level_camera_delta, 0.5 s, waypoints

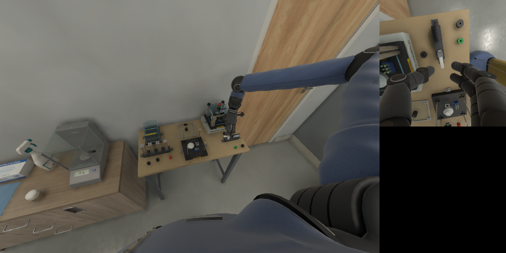R 277 724 608, 2 100 -7, 4 -7 -100, 37, tips 0 -30 176, 15 29 178, -15 29 178. Base. Head -14 48. Camera 858, 0 75 67, 100 0 0

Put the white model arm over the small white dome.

R520530504501477502501t500499500i500500500m500500500 B500500500 E500500
